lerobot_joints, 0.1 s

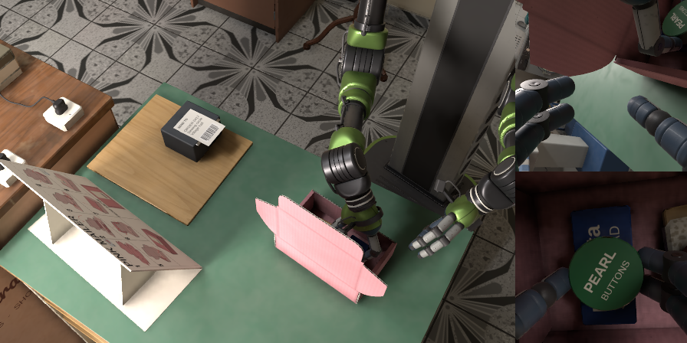R joints -30 19 85 34 -73 109, 571 115 849, 27 8 -96, 8 -100 -7, 46, tips 0 -29 145, 12 35 147, -12 34 146. L joints 19 -13 129 30 -97 -10, 513 233 950, 90 -25 -37, -44 -32 -84, 40, tips 0 29 145, 12 -28 147, -12 -28 147. Torso joints 610. Base. Camera 1075 354 1989, -38 -40 -83, -68 73 -4
{"right_j1.pos": -29.6, "right_j2.pos": 19.1, "right_j3.pos": 85.4, "right_j4.pos": 34.0, "right_j5.pos": -72.8, "right_j6.pos": 109.0, "right_grip.pos": 37, "right_thumb_x.pos": 0.0, "right_thumb_y.pos": -29.0, "right_thumb_z.pos": 144.7, "right_index_x.pos": 11.5, "right_index_y.pos": 34.6, "right_index_z.pos": 146.9, "right_middle_x.pos": -11.5, "right_middle_y.pos": 34.2, "right_middle_z.pos": 146.2, "left_j1.pos": 18.8, "left_j2.pos": -13.1, "left_j3.pos": 128.8, "left_j4.pos": 30.5, "left_j5.pos": -97.1, "left_j6.pos": -10.0, "left_grip.pos": 32, "left_thumb_x.pos": 0.0, "left_thumb_y.pos": 29.1, "left_thumb_z.pos": 145.2, "left_index_x.pos": 11.5, "left_index_y.pos": -28.0, "left_index_z.pos": 146.7, "left_middle_x.pos": -11.5, "left_middle_y.pos": -27.8, "left_middle_z.pos": 146.5, "t1.pos": 610.3, "forward.pos": 0.0, "left.pos": 0.0, "turn_left.pos": 0.0}

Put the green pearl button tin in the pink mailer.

{"right_j1.pos": -29.5, "right_j2.pos": 19.0, "right_j3.pos": 84.8, "right_j4.pos": 34.2, "right_j5.pos": -72.2, "right_j6.pos": 108.5, "right_grip.pos": 25, "right_thumb_x.pos": 0.0, "right_thumb_y.pos": -17.5, "right_thumb_z.pos": 142.1, "right_index_x.pos": 11.5, "right_index_y.pos": 17.2, "right_index_z.pos": 143.7, "right_middle_x.pos": -11.5, "right_middle_y.pos": 30.5, "right_middle_z.pos": 145.4, "left_j1.pos": 18.8, "left_j2.pos": -13.1, "left_j3.pos": 128.8, "left_j4.pos": 30.5, "left_j5.pos": -97.1, "left_j6.pos": -10.0, "left_grip.pos": 32, "left_thumb_x.pos": 0.0, "left_thumb_y.pos": 29.1, "left_thumb_z.pos": 145.9, "left_index_x.pos": 11.5, "left_index_y.pos": -27.5, "left_index_z.pos": 146.7, "left_middle_x.pos": -11.5, "left_middle_y.pos": -27.1, "left_middle_z.pos": 146.7, "t1.pos": 610.3, "forward.pos": -0.2, "left.pos": -0.1, "turn_left.pos": 0.0}
